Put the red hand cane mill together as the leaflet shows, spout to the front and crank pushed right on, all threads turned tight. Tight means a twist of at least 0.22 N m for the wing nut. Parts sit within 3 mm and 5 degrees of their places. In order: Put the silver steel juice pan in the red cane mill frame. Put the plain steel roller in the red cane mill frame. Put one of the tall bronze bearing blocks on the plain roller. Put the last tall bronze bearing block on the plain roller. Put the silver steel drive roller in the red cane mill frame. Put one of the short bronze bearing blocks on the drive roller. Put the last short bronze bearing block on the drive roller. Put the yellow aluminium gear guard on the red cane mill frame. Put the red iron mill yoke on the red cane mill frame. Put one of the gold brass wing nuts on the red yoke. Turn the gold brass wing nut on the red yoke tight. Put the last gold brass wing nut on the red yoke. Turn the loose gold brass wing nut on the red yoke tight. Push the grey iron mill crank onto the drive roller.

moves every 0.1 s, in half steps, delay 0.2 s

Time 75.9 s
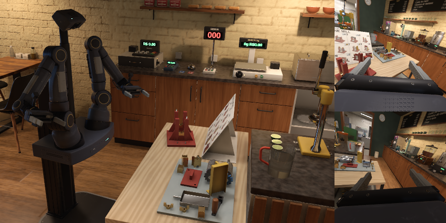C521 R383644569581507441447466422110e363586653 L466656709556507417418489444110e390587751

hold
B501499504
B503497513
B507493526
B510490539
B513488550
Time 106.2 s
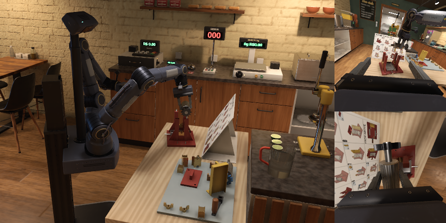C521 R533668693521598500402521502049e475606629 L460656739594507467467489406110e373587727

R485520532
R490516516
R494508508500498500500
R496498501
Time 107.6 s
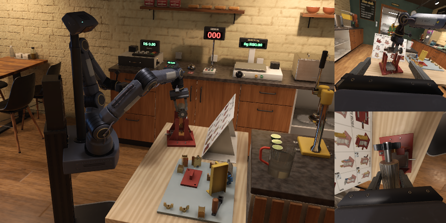C521 R529676705520598500402520498049e478610637 L460656739594507466467489406110e373587727

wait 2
R497504497
R498522494502500499500
R498536492
R498538494
R497538497
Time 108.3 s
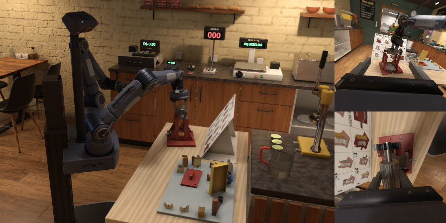C521 R529680705519598501402520498049e479610637 L459656739594507466467489406110e373587727

R496536499
R496532499
R496528499
R497518497
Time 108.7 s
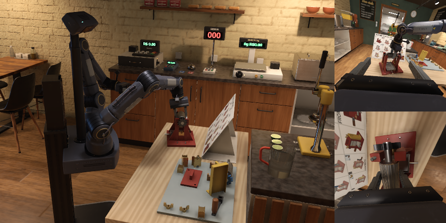C521 R529690704520598501402520498049e481613637 L460656739594507466467489406110e373587727

R497508497
hold
R497490499
hold
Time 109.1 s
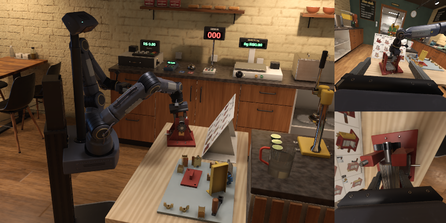C521 R529698704519598501402519498049e482615638 L460656739594507466467489406110e373587727

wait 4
R497496499498500501500
R497504499e512514505
R497506499e511514503
R497502497e505506503
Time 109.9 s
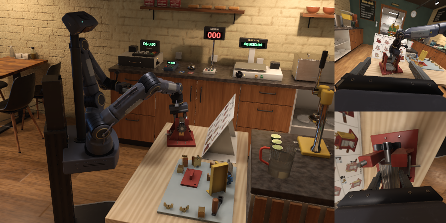C521 R529699704519598500402519498049e483615638 L459656739594507466467489406110e373587727

R496496499e503502503
Re501500504
hold
hold
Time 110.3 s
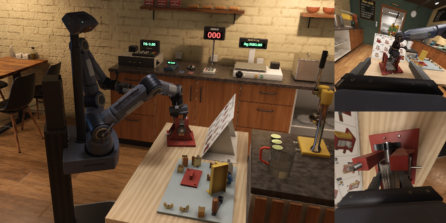C521 R529702704519598500402519498049e485618638 L460656739594507466467489406110e373587727

R497492497
R497498497
R497504497
R497504499
R497502499
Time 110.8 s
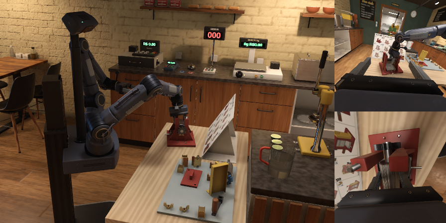C521 R529703704519598500402519498049e485618638 L459656739594507466467489406110e373587727

R497500499
hold
R497492499
hold
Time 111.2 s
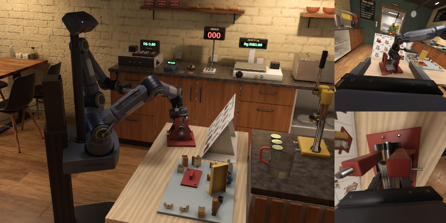C521 R529706704519598500402519498049e486619639 L460656739594507466467489406110e373587727

hold
R497500499500500500511
R499498498
hold
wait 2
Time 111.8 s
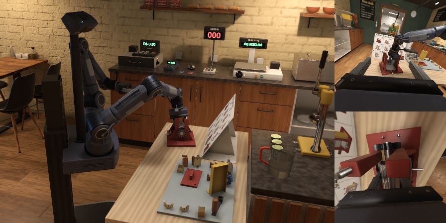C521 R529706704519598500402519498049e486619639 L459656739594507466467489406110e373587728

hold
hold
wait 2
R493474498
R487448498
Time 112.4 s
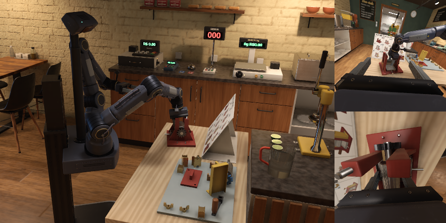C521 R529706704519598500402519498060e486619639 L459656739594507466467489406110e373587728

R487434498498500501500
R491430497494500502500
R495416491490500501500
R496404482484500503500
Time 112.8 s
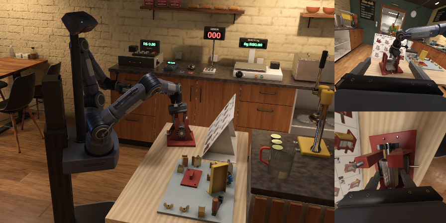C521 R528697704519598500402519498060e483616637 L459656739594507466467489406110e373587728

R498398467480502504500
R499406450480502504500
R502422426480500504500
R504442406478500505486
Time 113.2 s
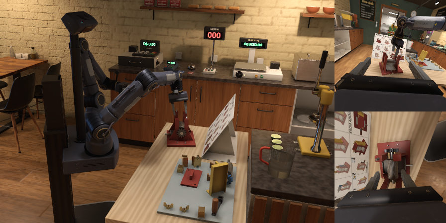C521 R527678700517598489401516497060e479611639 L459656739594507466467489406110e373587728

R504474394478500505500
R504496387478500505500
R502516388480500504500
R503528392480500504500
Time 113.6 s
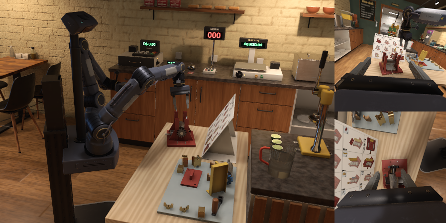C521 R528666682513596475401512494060e475606633 L459656739594507466467489406110e373587728

R503538396480502504500
R504544400480502504500
R504550400480500504500
R502554407480500504500
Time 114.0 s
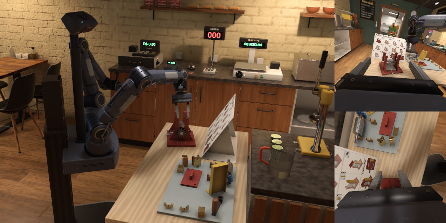C521 R529671659510592461401508493046e473604623 L459656739594507466467489406110e373587728

R502560409480500504500
R503562411480500504500
R502560420480500504500
R501560430482500504500
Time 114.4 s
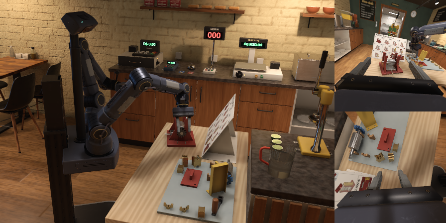C521 R530684638507585448400504492046e474605617 L459656739594507466467489406110e373587728

R501550449486500502500
R498538467490500501500
R500518485
R498506494
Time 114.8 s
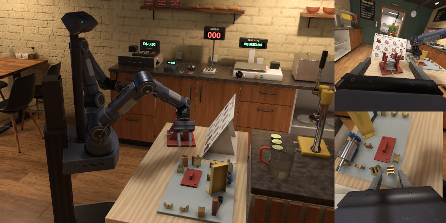C521 R531696623505578438400500492046e478609616 L459656739594507466467489406110e373587728

hold
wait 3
R499498503
hold
hold
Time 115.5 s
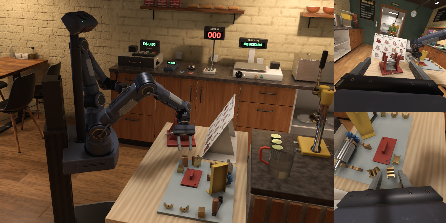C521 R531699621505577436400500492046e479610616 L459656739594507466467489406110e373587728

hold
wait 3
R499518492
R499534484500498500500
R500540481
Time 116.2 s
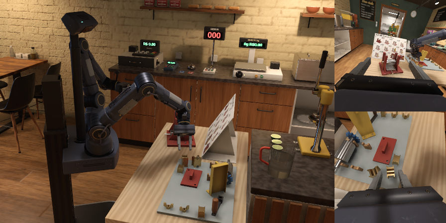C521 R531699622505577436400500492046e479610617 L459656739594507466467489406110e373587728

R500536481500498500500
R499530484
R500522485
R499512490
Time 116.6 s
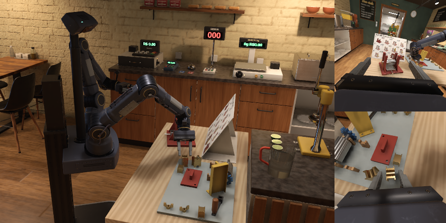C521 R531707618505577436400500491046e482613616 L459656739594507466467489406110e373587728

hold
hold
R498498501500500500460
R498498501500500500460
